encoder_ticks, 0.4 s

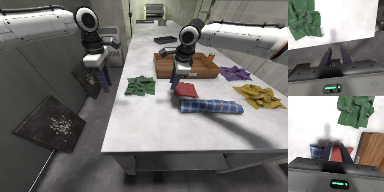R joints 105 31 -99 86 92 -83 -33, 569 -157 104, 23 -2 -97, 97 -5 23, 36. L joints 110 33 -100 83 106 -93 -40, 515 176 131, 0 0 -100, -100 -1 0, 37. Torso joints 398. Base. Head 0 45. Camera 152 0 429, 71 0 -71, 0 -100 0
3246,2399,922,3023,3094,1102,1676,36,3296,2419,908,2998,3258,994,1595,37,398,0,0,2048,2047,2559

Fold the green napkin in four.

3224,2281,941,2872,3136,1058,1663,36,3244,2295,913,2806,3237,1001,1530,37,398,0,0,2048,2046,2559
